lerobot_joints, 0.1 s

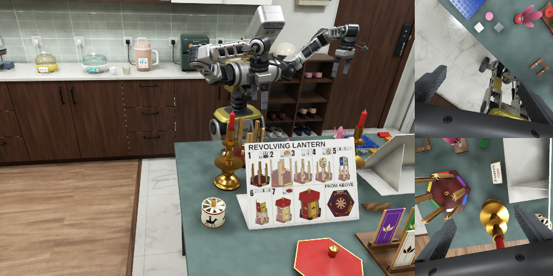R joints 130 42 -111 73 121 -101 134, 489 -263 364, 2 10 -99, 97 -23 0, 90. L joints 8 122 18 108 -50 103 -140, 303 365 373, 0 0 -100, 25 -97 0, 110. Torso joints 389. Base. Camera 1336 -893 746, -79 39 -47, 42 90 3
{"right_j1.pos": 130.1, "right_j2.pos": 41.6, "right_j3.pos": -111.1, "right_j4.pos": 73.2, "right_j5.pos": 120.8, "right_j6.pos": -100.7, "right_j7.pos": 133.6, "right_grip.pos": 82, "left_j1.pos": 8.2, "left_j2.pos": 121.8, "left_j3.pos": 18.4, "left_j4.pos": 108.1, "left_j5.pos": -50.3, "left_j6.pos": 102.5, "left_j7.pos": -139.6, "left_grip.pos": 100, "t1.pos": 388.9, "forward.pos": 0.0, "left.pos": 0.0, "turn_left.pos": 0.0}

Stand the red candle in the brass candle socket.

{"right_j1.pos": 131.4, "right_j2.pos": 42.2, "right_j3.pos": -109.8, "right_j4.pos": 76.7, "right_j5.pos": 125.0, "right_j6.pos": -99.8, "right_j7.pos": 130.8, "right_grip.pos": 82, "left_j1.pos": 8.1, "left_j2.pos": 121.8, "left_j3.pos": 18.4, "left_j4.pos": 108.1, "left_j5.pos": -50.3, "left_j6.pos": 102.5, "left_j7.pos": -139.6, "left_grip.pos": 100, "t1.pos": 389.3, "forward.pos": 0.0, "left.pos": -0.1, "turn_left.pos": 0.0}
